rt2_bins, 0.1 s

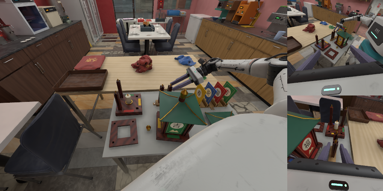R 472 -484 180, 39 72 -57, 88 -48 0, 40. L 415 236 436, 5 -90 -44, -94 -20 29, 128. Base. Head -32 45. Camera 139 -43 609, 60 -37 -71, -53 -85 0

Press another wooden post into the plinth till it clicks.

0 131 134 123 128 128 128 175 128 128 128 128 128 128 0 128 128 128 128 128
